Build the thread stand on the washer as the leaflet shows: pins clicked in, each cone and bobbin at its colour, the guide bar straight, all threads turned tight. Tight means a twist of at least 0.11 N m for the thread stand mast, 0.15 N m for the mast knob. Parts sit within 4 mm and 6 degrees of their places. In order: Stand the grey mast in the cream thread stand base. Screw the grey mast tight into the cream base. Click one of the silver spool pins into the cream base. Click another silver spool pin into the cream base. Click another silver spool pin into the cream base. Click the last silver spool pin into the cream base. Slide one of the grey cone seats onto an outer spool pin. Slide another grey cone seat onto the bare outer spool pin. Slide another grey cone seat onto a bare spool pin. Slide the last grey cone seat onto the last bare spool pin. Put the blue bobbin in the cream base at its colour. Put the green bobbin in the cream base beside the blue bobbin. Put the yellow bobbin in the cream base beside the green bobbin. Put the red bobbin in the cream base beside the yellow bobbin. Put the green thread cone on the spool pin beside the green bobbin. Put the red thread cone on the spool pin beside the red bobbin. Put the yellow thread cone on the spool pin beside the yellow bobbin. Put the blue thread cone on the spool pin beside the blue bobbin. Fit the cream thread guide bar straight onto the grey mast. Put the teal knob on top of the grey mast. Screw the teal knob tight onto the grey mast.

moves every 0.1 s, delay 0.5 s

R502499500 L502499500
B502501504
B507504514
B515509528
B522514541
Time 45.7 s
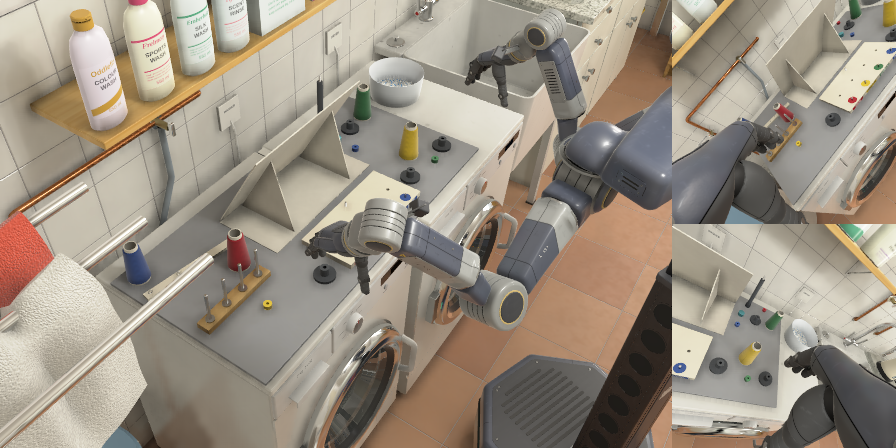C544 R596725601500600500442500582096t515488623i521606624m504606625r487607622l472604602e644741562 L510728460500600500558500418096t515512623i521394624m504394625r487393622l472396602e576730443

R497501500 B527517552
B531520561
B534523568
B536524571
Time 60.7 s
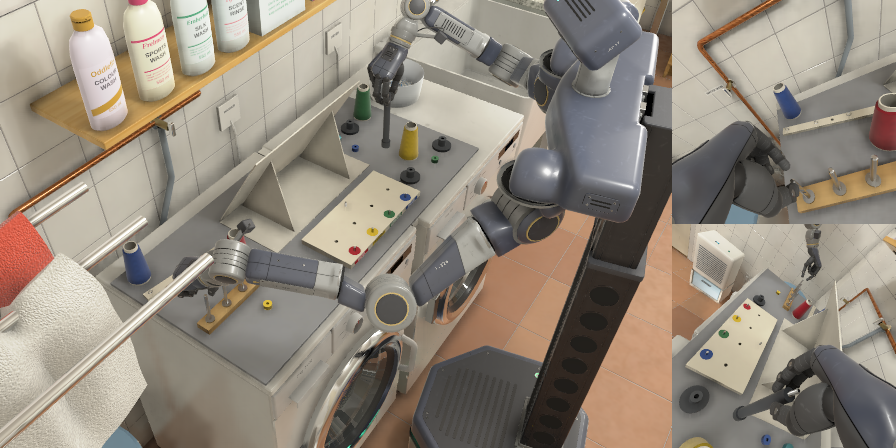C544 R539747625500600500441500419009t516536624i524560625m506560626r490542556l478542551e619732642 L436773486504598521591505458008t515470624i515437626m506456574r490459566l479461560e531740450

R477505463500470500500e452481474
R476507463500470500500e452478468
R475507465500471500500e453478461
R478506470500475501500e457485458
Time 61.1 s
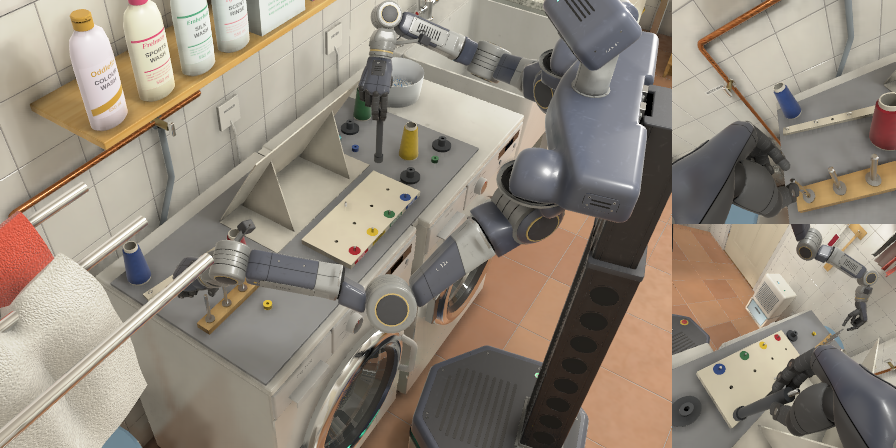C544 R533748609500600500485500401009t516536624i524560625m506560626r490542556l478542551e603727638 L436773486504598521591505458008t515470624i515437626m506456574r490459566l479461560e531741450

R483505476500481501500e468490462
R489503484500487501500e478490471
R494502490500491500500
R497501494500495500500
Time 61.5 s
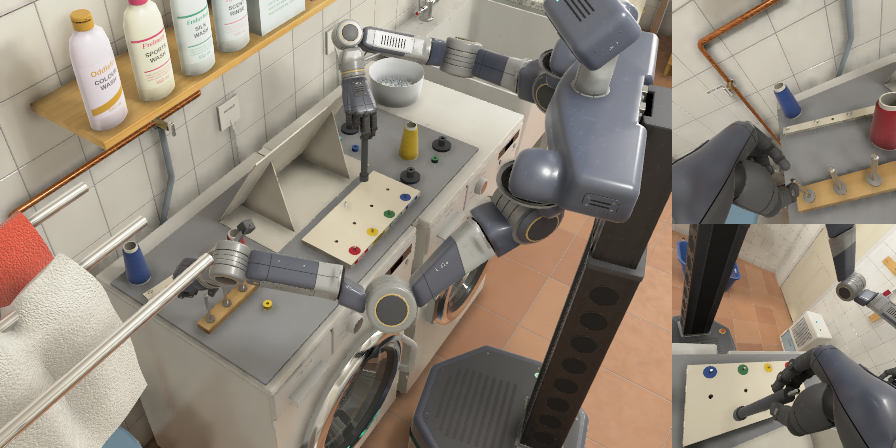C544 R522751592500600500532500405009t516536624i524560625m506560626r490542556l478542551e582717628 L435773486504598521591505458008t515470624i515437626m506456574r490459566l479461560e531741450

R499501497500497501500
R500500499500498501500
hold
R502499500
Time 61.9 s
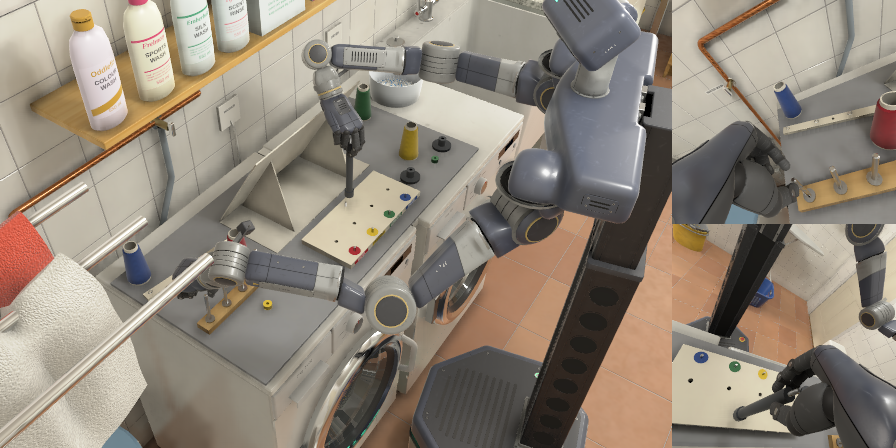C544 R513753581500600500559500420009t516536624i524560625m506560626r490542556l478542551e568712612 L435773486504598521591505458008t515470624i515437626m506456574r490459566l479461560e531741450

hold
hold
hold
hold
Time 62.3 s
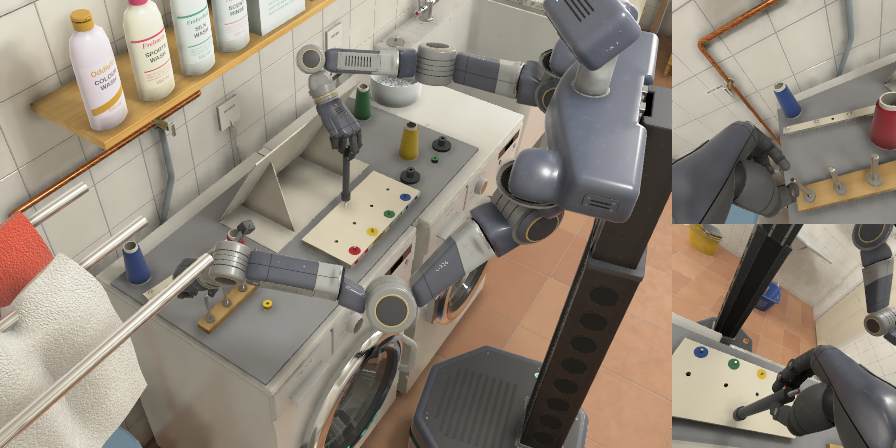C544 R511754579500600500564500423009t516536624i524560625m506560626r490542556l478542551e566711608 L435773486504598521591505458008t515470624i515437626m506456574r490459566l479461560e531741450

hold
R503500501 L503498501
Rt501519493i497490496m499488494r500501500
L502498501
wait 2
Re498496498
R502500501500499500500
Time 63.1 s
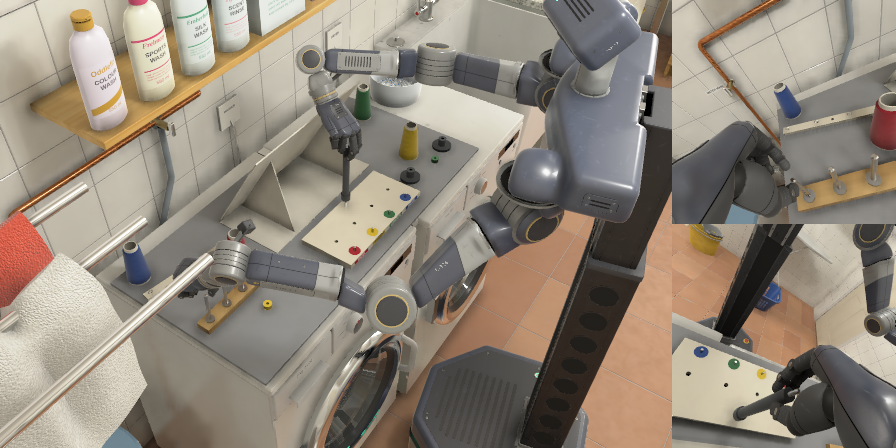C544 R511754579500600500564500423009t516536624i524560625m506560626r490542556l478542551e566711608 L436773486504598521591505458008t515470624i515437626m506456574r490459566l479461560e531741450

R502501502
R503503501
R503505501
R502505501
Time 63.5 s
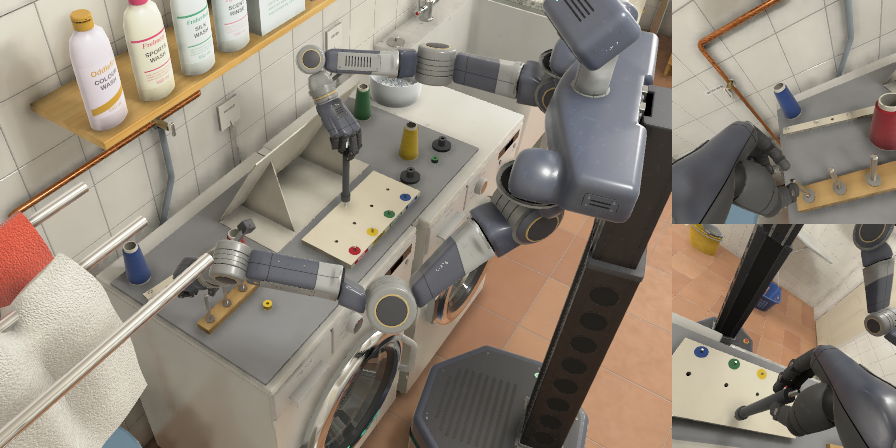C544 R512754579500600500564500423009t516536624i523560625m505559625r490543556l478542551e566711608 L436773486504598521591505458008t515470624i515437626m506456574r490459566l479461560e531741450

R502505501
R502505500
R502505500
R502505500t500519493m501489495
